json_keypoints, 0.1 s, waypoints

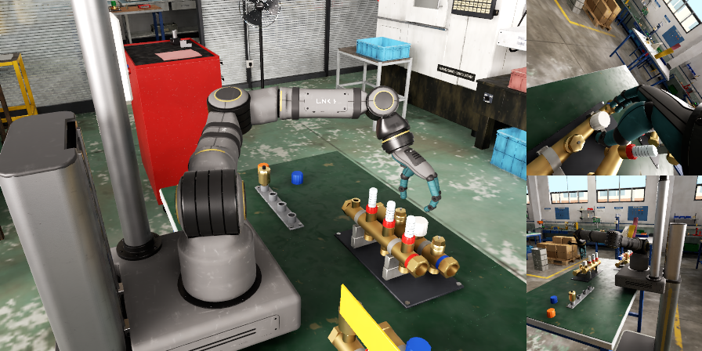R 503 21 145, 0 0 -100, 27 -96 0, 50, tips 12 8 105, 20 71 106, 5 70 105. Base. Camera -75 -594 620, 32 83 -46, 93 -37 -4
{"arm": {"points": [503.0, 20.8, 264.5, 493.2, 54.4, 144.6, 511.9, -12.6, 144.5], "thumb": [12.3, 8.3, 104.8], "index": [19.6, 70.6, 105.7], "middle": [5.1, 70.3, 105.5]}, "base": [0.0, 0.0, 0.000]}

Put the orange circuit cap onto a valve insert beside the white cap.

{"arm": {"points": [502.7, 116.5, 283.8, 479.3, 142.3, 163.8, 524.9, 90.0, 163.7], "thumb": [12.5, 8.3, 104.4], "index": [20.3, 71.3, 105.3], "middle": [5.1, 71.0, 105.1]}, "base": [0.6, -0.2, -0.001]}
